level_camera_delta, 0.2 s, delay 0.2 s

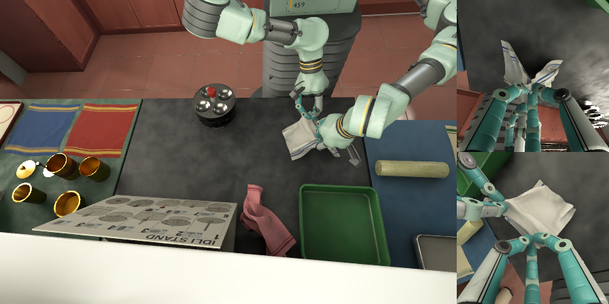R 195 655 444, 14 90 -41, -31 43 85, 0, tips 0 -8 148, 10 4 147, -5 1 145. L 206 648 350, -13 94 32, -63 17 -75, 3, tips 0 6 147, 7 -8 148, -10 -6 148. Base. Camera 751, -11 89 44, 99 12 0

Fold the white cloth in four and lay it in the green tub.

R501450446507458503523t500524485i471485478m523489482 L539450457497454499524t500478485i473520477m531518476 B500500500
